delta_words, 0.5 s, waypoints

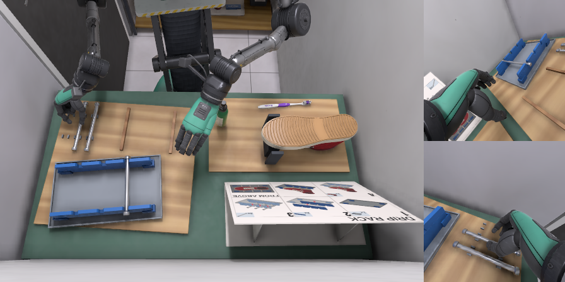R -418 856 397, -1 90 -43, -100 1 5, 12, tips 15 27 125, 15 66 126, 7 43 74, -10 40 66, -21 39 60. L -48 766 309, -20 97 -16, 43 24 87, 75, tips 15 -2 125, 21 -92 126, 4 -92 126, -12 -92 122, -27 -90 109. Base. Camera 911, 2 93 36, 100 -3 0

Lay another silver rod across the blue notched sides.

R right 3 down 30 away 5 tipnear 1 open 1t500500500i500500500m500500500r500500499l500500500 L right 0 open 1t500500500i500500500r500500500l499497499 B500500500
